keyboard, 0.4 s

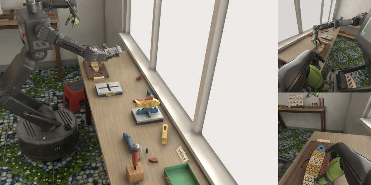R -273 1048 2078, -59 80 -9, -18 -2 98, 62, tips 15 -6 124, 15 99 126, 6 44 69, -10 40 61, -22 41 55. L -554 856 2378, -41 70 -58, -81 2 58, 43, tips 15 -7 124, 15 -87 125, 6 -43 74, -10 -40 66, -21 -39 59. Base. Camera 1105, 2 54 84, 100 -4 0

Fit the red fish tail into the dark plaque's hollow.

R> d11 r59 s16 e9 j2 x1 thumb 0 1 0 middle 0 0 2 ring 0 0 3 little 1 -1 3
